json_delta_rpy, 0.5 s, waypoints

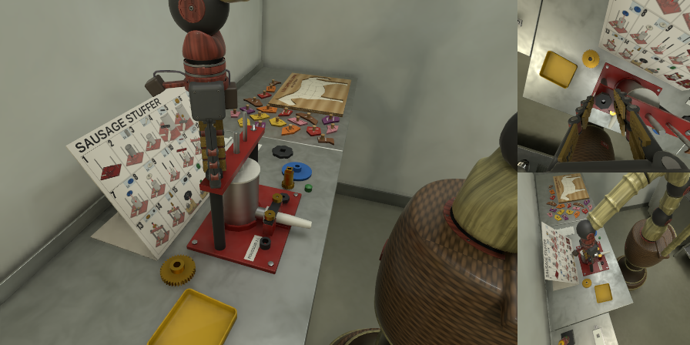R 515 270 228, -1 0 -100, 67 -74 0, 43. Camera 185 618 560, 45 -68 -58, -83 -56 2

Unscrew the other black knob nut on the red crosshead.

{"arm": {"position": {"x": -0.7, "y": 0.1, "z": 0.3}, "rotation": {"roll": 0.2, "pitch": -0.3, "yaw": 0.0}, "grip": 0.16}}
